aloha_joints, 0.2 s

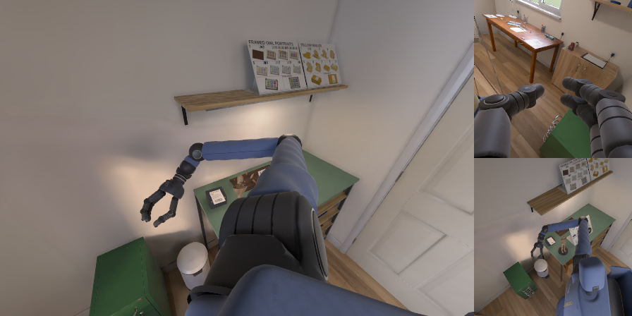R joints -26 78 17 117 -49 42 119, 541 -383 299, 13 91 -40, 98 -5 18, 27, tips 0 -26 177, 15 24 178, -15 24 178. Torso joints 921. Base. Head -72 32. Camera 81 -96 858, 26 -80 -54, -95 -31 0
[-0.456, 1.358, 0.305, 2.049, -0.850, 0.727, 2.084, 0.18, 0.000, -0.026, 0.177, 0.015, 0.024, 0.178, -0.015, 0.024, 0.178, 0.921, 0.000, 0.000, 0.000, -1.253, 0.558]

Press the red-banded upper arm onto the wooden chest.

[-0.493, 1.335, 0.370, 1.960, -0.924, 0.735, 2.096, 0.18, 0.000, -0.026, 0.177, 0.015, 0.024, 0.178, -0.015, 0.024, 0.178, 0.921, 0.000, 0.000, 0.000, -1.252, 0.558]
